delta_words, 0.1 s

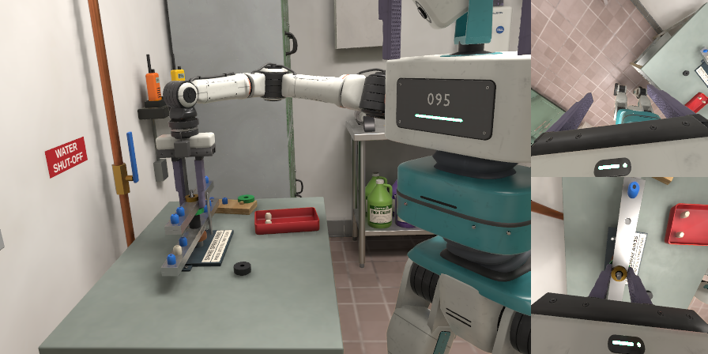R -198 335 1001, 0 100 0, 100 0 -8, 36. L 197 4 477, 0 100 1, -73 0 69, 128. Base. Camera 459, -2 27 96, 100 6 0

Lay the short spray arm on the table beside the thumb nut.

R right 1 tipaway 0 close 36 L right 0 B500500500
